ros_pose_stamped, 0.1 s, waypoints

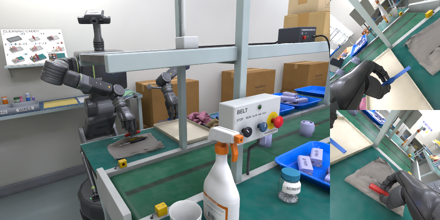R 454 -5 45, 0 0 -100, 100 8 0, 12, tips 15 33 124, 24 59 125, 6 60 125, -10 42 56, -22 42 51. L 461 238 81, 2 0 -100, -100 4 -2, 11, tips 15 -33 124, 23 -59 125, 6 -59 125, -10 -43 55, -22 -42 51. Base. Camera 1483 -398 461, -83 48 -27, 51 86 -5
right_pose: {position: {x: 0.4540, y: -0.0053, z: 0.0454}, orientation: {x: -0.680, y: -0.733, z: -0.002, w: 0.001}}
right_gripper: {position: 0.0118}
right_thumb: {thumb_x: 0.0150, thumb_y: 0.0330, thumb_z: 0.1238}
right_index: {index_x: 0.0239, index_y: 0.0594, index_z: 0.1250}
right_middle: {middle_x: 0.0058, middle_y: 0.0603, middle_z: 0.1247}
right_ring: {ring_x: -0.0100, ring_y: 0.0421, ring_z: 0.0561}
right_little: {little_x: -0.0218, little_y: 0.0417, little_z: 0.0508}
left_pose: {position: {x: 0.4615, y: 0.2382, z: 0.0812}, orientation: {x: -0.694, y: 0.720, z: -0.006, w: 0.005}}
left_gripper: {position: 0.0111}
left_thumb: {thumb_x: 0.0150, thumb_y: -0.0330, thumb_z: 0.1238}
left_index: {index_x: 0.0231, index_y: -0.0594, index_z: 0.1252}
left_middle: {middle_x: 0.0058, middle_y: -0.0589, middle_z: 0.1249}
left_ring: {ring_x: -0.0105, ring_y: -0.0433, ring_z: 0.0555}
left_little: {little_x: -0.0220, little_y: -0.0418, little_z: 0.0507}
base: {forward: 0.0000, left: 0.0000, turn_left: 0.000}

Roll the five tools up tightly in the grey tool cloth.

right_pose: {position: {x: 0.4541, y: -0.0057, z: 0.0364}, orientation: {x: -0.687, y: -0.726, z: -0.001, w: 0.001}}
right_gripper: {position: 0.0000}
right_thumb: {thumb_x: 0.0172, thumb_y: 0.0480, thumb_z: 0.1184}
right_index: {index_x: 0.0221, index_y: 0.0512, index_z: 0.1221}
right_middle: {middle_x: 0.0061, middle_y: 0.0545, middle_z: 0.1222}
right_ring: {ring_x: -0.0101, ring_y: 0.0424, ring_z: 0.0559}
right_little: {little_x: -0.0214, little_y: 0.0417, little_z: 0.0508}
left_pose: {position: {x: 0.4615, y: 0.2384, z: 0.0813}, orientation: {x: -0.694, y: 0.720, z: -0.006, w: 0.005}}
left_gripper: {position: 0.0000}
left_thumb: {thumb_x: 0.0165, thumb_y: -0.0478, thumb_z: 0.1189}
left_index: {index_x: 0.0226, index_y: -0.0521, index_z: 0.1230}
left_middle: {middle_x: 0.0055, middle_y: -0.0515, middle_z: 0.1217}
left_ring: {ring_x: -0.0107, ring_y: -0.0437, ring_z: 0.0552}
left_little: {little_x: -0.0216, little_y: -0.0417, little_z: 0.0507}
base: {forward: 0.0003, left: 0.0000, turn_left: -0.001}
